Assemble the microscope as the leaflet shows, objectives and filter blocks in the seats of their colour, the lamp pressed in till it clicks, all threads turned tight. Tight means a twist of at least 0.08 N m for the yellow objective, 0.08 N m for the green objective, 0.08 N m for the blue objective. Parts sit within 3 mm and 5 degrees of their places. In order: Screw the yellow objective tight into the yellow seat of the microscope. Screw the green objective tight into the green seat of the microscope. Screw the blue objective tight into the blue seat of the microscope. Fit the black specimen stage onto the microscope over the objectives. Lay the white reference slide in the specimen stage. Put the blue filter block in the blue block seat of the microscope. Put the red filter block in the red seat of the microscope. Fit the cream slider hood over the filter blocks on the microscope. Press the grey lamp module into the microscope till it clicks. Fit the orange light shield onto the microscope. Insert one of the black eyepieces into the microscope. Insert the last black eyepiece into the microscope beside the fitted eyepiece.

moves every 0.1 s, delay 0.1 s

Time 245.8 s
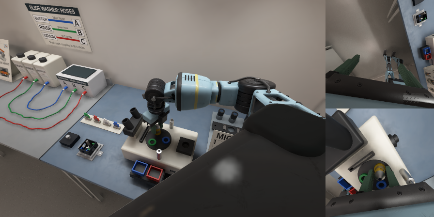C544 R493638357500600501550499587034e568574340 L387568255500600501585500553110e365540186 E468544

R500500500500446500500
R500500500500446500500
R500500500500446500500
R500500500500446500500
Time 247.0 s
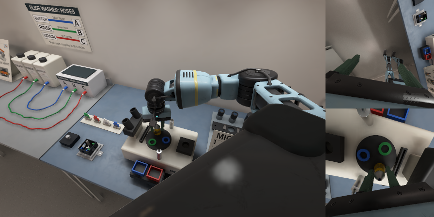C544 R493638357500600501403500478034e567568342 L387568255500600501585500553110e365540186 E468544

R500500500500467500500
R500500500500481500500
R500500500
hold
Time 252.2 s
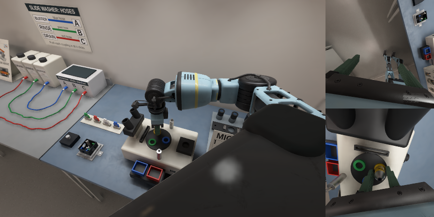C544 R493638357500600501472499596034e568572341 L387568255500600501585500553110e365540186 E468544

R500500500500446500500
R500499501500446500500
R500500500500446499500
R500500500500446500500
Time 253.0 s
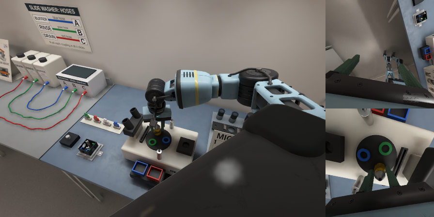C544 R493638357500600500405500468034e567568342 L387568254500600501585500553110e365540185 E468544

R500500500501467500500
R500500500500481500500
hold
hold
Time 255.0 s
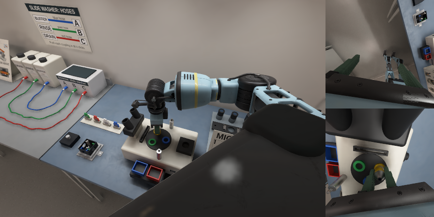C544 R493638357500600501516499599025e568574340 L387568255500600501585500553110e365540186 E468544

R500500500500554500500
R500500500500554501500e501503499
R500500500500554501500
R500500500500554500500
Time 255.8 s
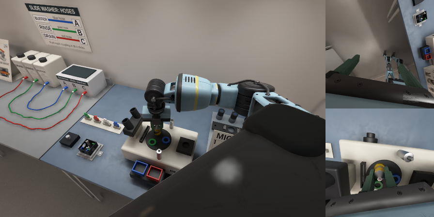C544 R493638357500600501598500480025e568579338 L387568255500600501585500553110e365540186 E468544

R500499500500554501500
R499499500500554501500e500504499
R499499500500553501500
R500499500500544501500
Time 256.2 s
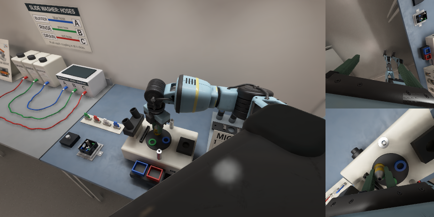C544 R493638357501600501562500421025e568581338 L387568255500600501585500553110e365540185 E468544

R500499500500531501510
R500499500500506501509
R500499500500481501500
R500501500500462500500
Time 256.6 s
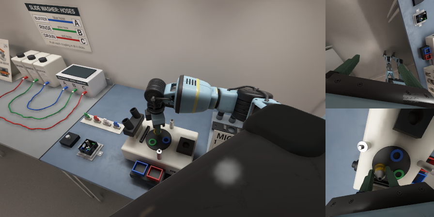C544 R493638357500600501528501404034e568582337 L387568255500600501585500553110e365540185 E468544

R500502500500451500500
R500501500500447500500
R500500500500446500500
R500499500501446500500
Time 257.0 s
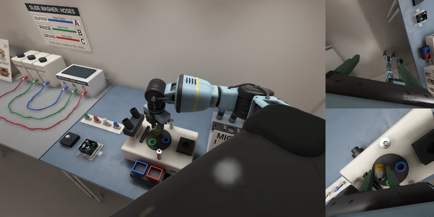C544 R493638357500600500578500438034e568580338 L387568255500600501585500553110e365540185 E468544

R500500500501446500500
R500500500500446500500e500491503
R500500500500446500500
R500500500500446500500
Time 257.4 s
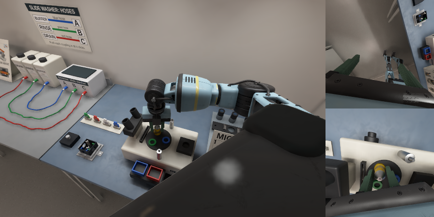C544 R493638357500600501597500524034e568576339 L387568255500600501585500553110e365540185 E468544

R501501500500446500500
R500500500500446500500
R500500500500446500500
R500499500501446500500
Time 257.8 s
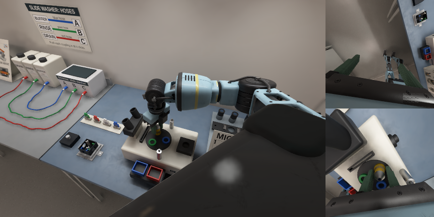C544 R493638357500600500550500587034e568574340 L387568255500600501585500553110e365540185 E468544

R500500500501446500500
R500500500500446500500
R500500500500446500500e499492503
R500500500500446500500
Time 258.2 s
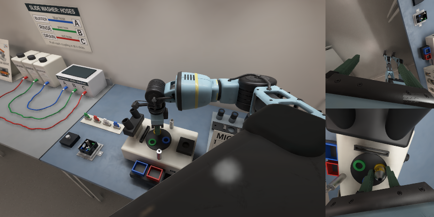C544 R493638357500600501472499596034e568571341 L387568255500600501585500553110e365540186 E468544

R500500500500446500500
R500499500500446500500
R500500500500446500500
R500500500500446500500
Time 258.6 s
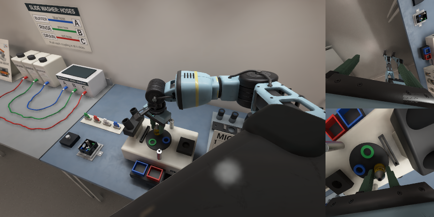C544 R493638357500600501411500546034e568569341 L387568254500600501585500553110e365540185 E468544

R500500500501446500500
R500500500501446500500
R500500500500448499500
R500500500500456499500
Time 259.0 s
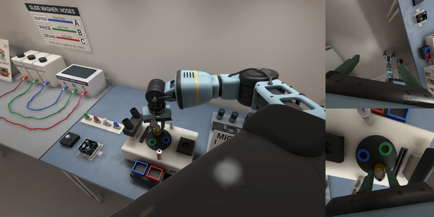C544 R493638357500600501405500468034e567568342 L387568254500600501585500553110e365540185 E468544

R500500500500466500500e499494501
R500500500500481500500
hold
hold
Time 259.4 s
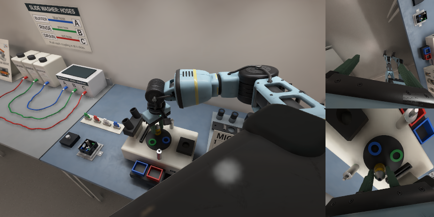C544 R493638357500600501426501433034e567567342 L387568255500600501585500553110e365540185 E468544

hold
R500499500500513500483
R500500500500527500500
R500500500500538500500
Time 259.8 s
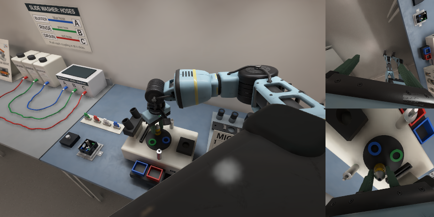C544 R493638357500600501418501443026e567567342 L387568255500600501585500553110e365540185 E468544

R500501500500545500500
R500501500500549501500
R500500500500550501500
R500500500500550500500
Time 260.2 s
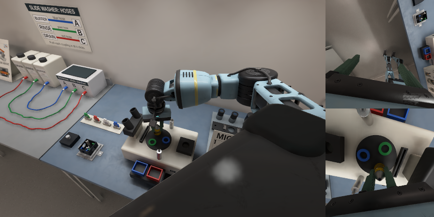C544 R493638357500600501400500507025e567569342 L387568255500600501585500553110e365540186 E468544

R500500500500550500500
R500500500500550501500e501502499
R500500500500550501500
R500500500500550500500
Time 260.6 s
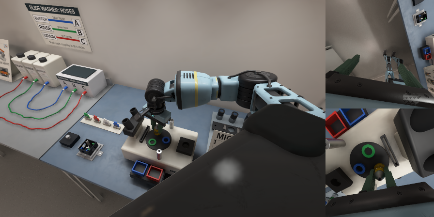C544 R493638357500600501431500573025e567571341 L387568255500600501585500553110e365540185 E468544

R500500500500550501500
R500500500500550501500
R500500500500550500500
R500500500500550500500
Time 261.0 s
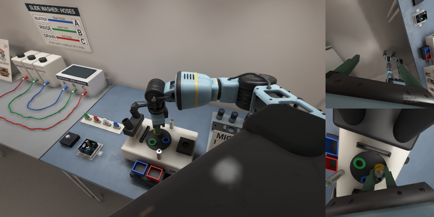C544 R493638357500600501499499600025e567573340 L387568255500600501585500553110e365540186 E468544

R500500500500550501500
R500500500500550501500e501502499
R500500500500550500500
R500500500500550500500
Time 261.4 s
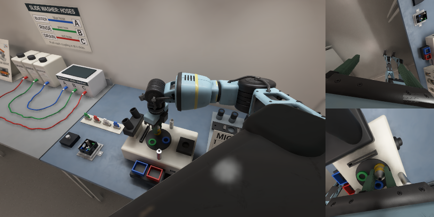C544 R493638357500600501560499580025e568574340 L387568255500600501585500553110e365540186 E468544

R500500500500549501500
R500500500500546501500
R500500500500541501500
R500500500500534501500
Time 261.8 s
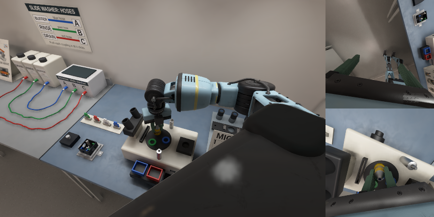C544 R493638357500600501599500513025e568577339 L387568255500600501585500553110e365540186 E468544

R500500500500528500500
R500500500500523500500
R500500500500518501500
R500500500500515500500
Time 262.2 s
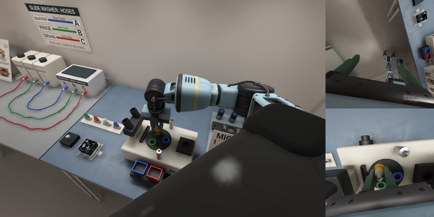C544 R493638358500600501597500474025e568579338 L387568255500600501585500553110e365540186 E468544

R500500500500512500500
R500500500500507500500
hold
hold
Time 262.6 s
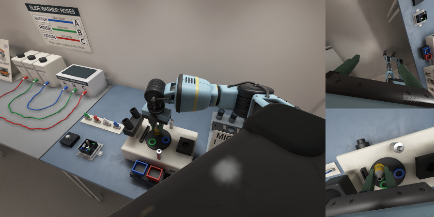C544 R493638357500600501592500461025e568579338 L387568255500600501585500553110e365540186 E468544

R500500500500501501510
R500500500500501501509
hold
hold
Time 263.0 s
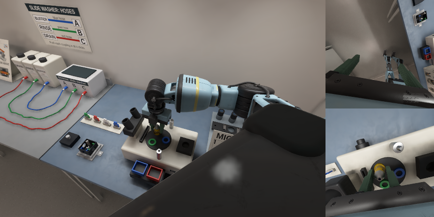C544 R493638357500600501592501461034e568579338 L387568255500600501585500553110e365540186 E468544

R500499500
R500492500
R500484500
R500477501
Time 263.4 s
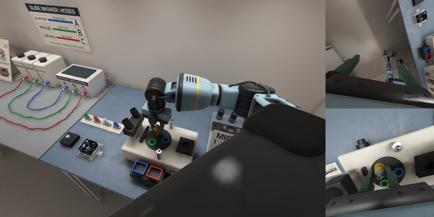C544 R493635357499600501592501460034e568578339 L387568255500600501585500553110e365540186 E468544

R502475500500499499500e502487505
R513480498500494499500e512487502
R525490495499488500500e524490498
R530497495500481500500
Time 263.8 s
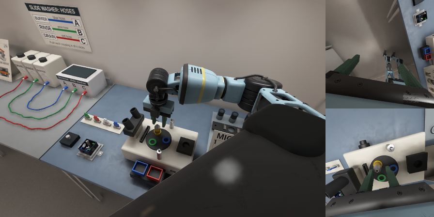C544 R499626357500600501595500469034e574573339 L387568255500600501585500553110e366540185 E468544

R531503495500475500508
R533505495500472500500
R537506494500471500500
R540507493500471500500
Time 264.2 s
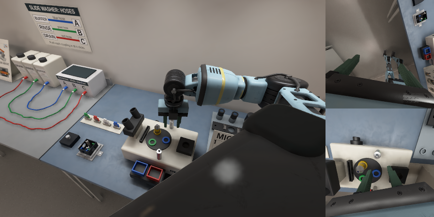C544 R513628354500600501600500508042e588570335 L387568255500600501585500553110e366540185 E468544

R542509493500472500500
R543509493500472500500
R544509493499472500500
R543509493499471500500
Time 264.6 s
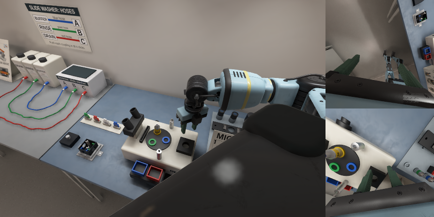C544 R532632351500600501587500549042e604565327 L387568255500600501585500553110e365540185 E468544

R543509493500471500500
R543508493500471500500
R543508493500472500500
R543509493500472500500
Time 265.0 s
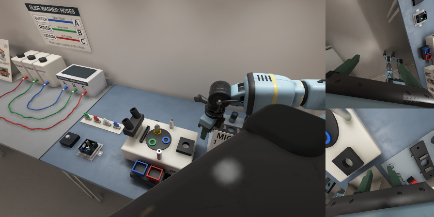C544 R551636348500600500559500581042e617557316 L387568255500600501585500553110e365540185 E468544

R542509493500471500500
R538508494500471500500
R535509495500472500500
R530509496500474500500
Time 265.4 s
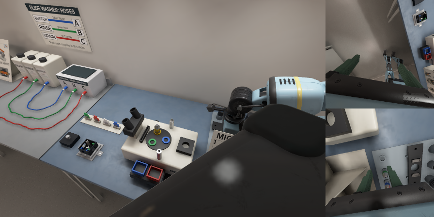C544 R568640345500600500520500598042e624549307 L387568255500600501585500553110e365540185 E468544

R526509496500477500500
R522511496500485500500
R519513497500492500500
R511513498
